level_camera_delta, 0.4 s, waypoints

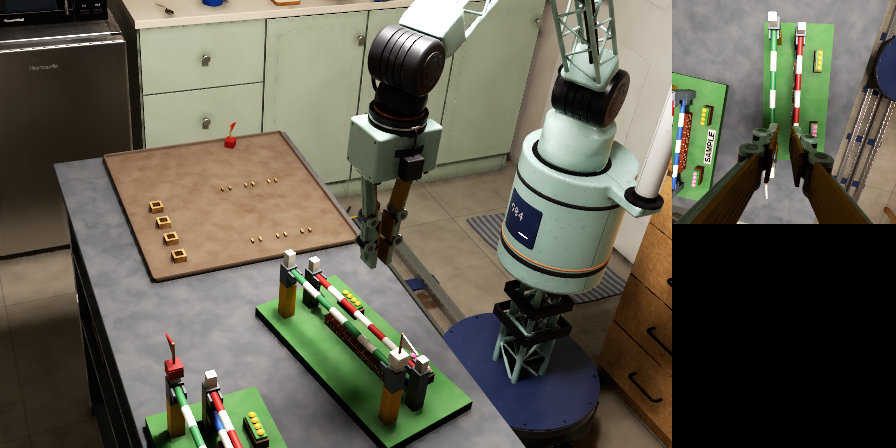R 139 820 1097, -1 100 -2, 86 2 51, 18. Base. Camera 1122, 5 58 82, 100 -9 0

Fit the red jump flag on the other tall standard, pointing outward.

R443509642502517499500 B500500500
